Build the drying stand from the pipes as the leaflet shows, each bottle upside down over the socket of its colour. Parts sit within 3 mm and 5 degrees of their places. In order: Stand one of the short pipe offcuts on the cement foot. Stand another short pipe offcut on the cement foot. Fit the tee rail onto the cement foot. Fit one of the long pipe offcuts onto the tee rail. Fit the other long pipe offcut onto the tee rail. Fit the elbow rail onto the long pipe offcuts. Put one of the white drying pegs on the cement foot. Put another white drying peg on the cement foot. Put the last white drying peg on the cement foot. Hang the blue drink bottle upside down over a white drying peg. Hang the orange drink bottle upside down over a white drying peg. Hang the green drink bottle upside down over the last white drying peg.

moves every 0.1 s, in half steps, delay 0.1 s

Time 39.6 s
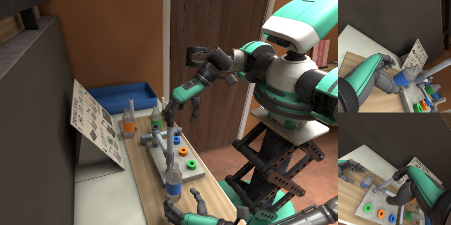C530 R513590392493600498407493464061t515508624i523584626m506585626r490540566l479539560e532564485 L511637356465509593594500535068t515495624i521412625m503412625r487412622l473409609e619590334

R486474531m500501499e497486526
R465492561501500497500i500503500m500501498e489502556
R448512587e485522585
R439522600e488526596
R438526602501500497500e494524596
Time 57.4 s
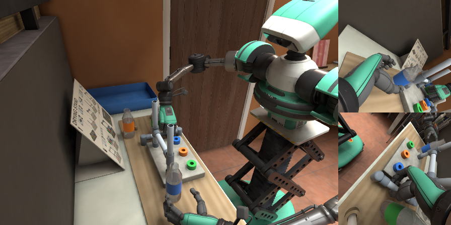C530 R500645453481597511536518408021t515529625i524566626m506565626r490540566l478539559e541588539 L511637356465509593594500535068t515495624i521412625m503412625r487412622l473409609e619590334

Rt502523491i499488496m500489495
R500492500t502523491i498487496m499488495r500500497l501500497
R500480500t503526489i498486495m499487494r500500497l501501498
R500458500498504501500t503527489m499486494l501501498
R499432498500512500500i498485495r500500497l500500498
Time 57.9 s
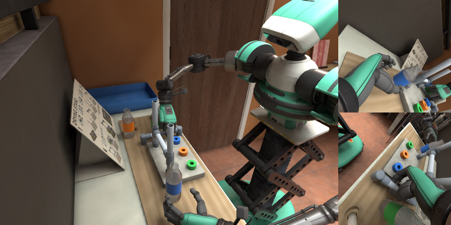C530 R500643453481597511536518408016t515533623i523564625m506564624r490540561l479540555e541587539 L511637356465509593594500535068t515495624i521412625m503412625r487412622l473409609e619590334

R499416498500522500500t503526489i498486495l500500498
R499410498500532500500t502524490i498487496m499487495r500501497l500500498e501468511
R499416498500538500500t502522491i499488496m499488495l500501498e501466511
R499416498500540500500t502521492m499489496
R499416498500540500500t502520493i499489497m500489496r499501499l500501499
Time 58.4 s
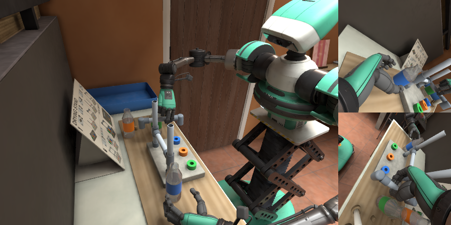C530 R500623453484598515513517402016t515533624i524564625m506564625r490541558l479540552e541581542 L511637356465509593594500535068t515495624i521412625m503412625r487412622l473409609e619590334

R499414498500540500500l500501499
R498416496501540502500t502519494m500490496r500501499
R498420492500540500500t502518494i498490497r500501499
R497426484500540500500t502517495i498492498m499491497
R496434473500538500500t501515495m499492497r500501499e484468470
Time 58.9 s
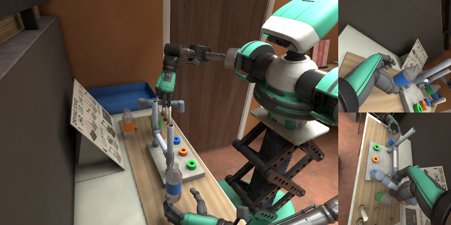C530 R500602452490598520479517404017t515532624i524564625m506564625r490542556l478541551e540574540 L511637356465509593594500535068t515495624i521412625m503412625r487412622l473409609e619590334

R496442460501538502500t501514496i499493498
R498452448501540502500t501513496m500494497
R497460437501540502500t501512497i499493498
R494466427501540502500i499494498m500494498
R494468423499540503500t501512496
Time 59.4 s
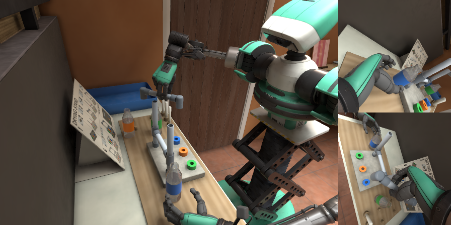C530 R499590440498597522448518416017t515531624i523564625m506564625r490543556l478541551e534567529 L511637356465509593594500535068t515495624i521412625m503412625r487412622l473409609e619590334

R496470422499540503500
R497468424499540503500e490464414
R496468422501540502500t501513496e497460410
R494468423499540503500t501517495i499492498m500492497
R494468423499538503500t502519494i499491497m500491496
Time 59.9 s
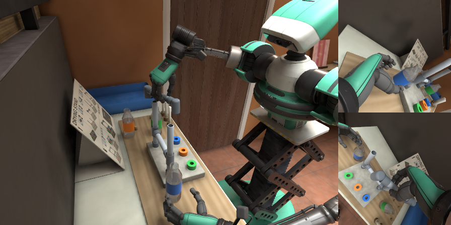C530 R498582421505597522423518439017t515532624i523564625m506564625r490543556l478541551e531559507 L511637356465509593594500535068t515495624i521412625m503412625r487412622l473409609e619590334

R495470425499538503500i499490497m499490496
R497474428501536502500t502518494
R498490445501530502500t502517495i499491498m499491497
R500508467498516501500t501516495i499492498m500492497
R499518489498506501500
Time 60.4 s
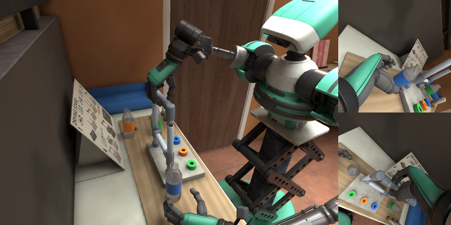C530 R498578404511597520408518464017t515532624i524564625m506564625r490543556l478541551e535552483 L511637356465508593594500535068t515495624i521412625m503412625r487412622l473409609e619590334

Rt501514496i499493498m500493497
Rt501512496i499494498m500494497
Rt501511497m500494498
Rt501510497i500495498m500495498
Rt501512497m500494498
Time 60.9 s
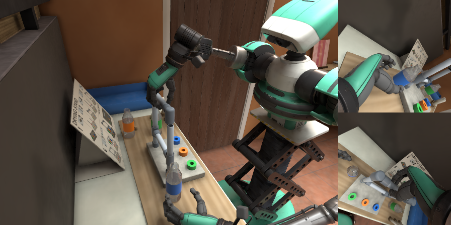C530 R498580403511598519408518465017t515531624i523563625m507564625r490543556l478541551e535554482 L511637356465509593594500535068t515495624i521412625m503412625r487412622l473409609e619590334

Rt501513496i499494498
R500500500503500501500t501515495i499493498m499493497
R500502500507500501500m499492497
R502506499512500501500t502515495
R504506498513500500500t502516495i499492498m500491497
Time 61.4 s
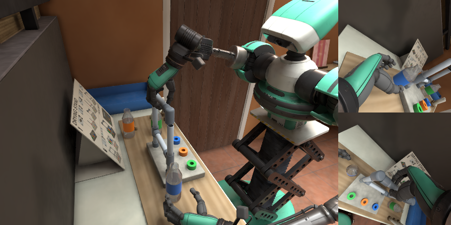C530 R498580403511597522408518465017t515532624i524563625m506564625r490543556l478541551e535553481 L511637356465509593594500535068t515495624i521412625m503412625r487412622l473409609e619590334

R504504498511500499500t502517495
hold
R499500503t501516495
Rt501514496i498493498m499492497
Rt501512496i499494498m499493497
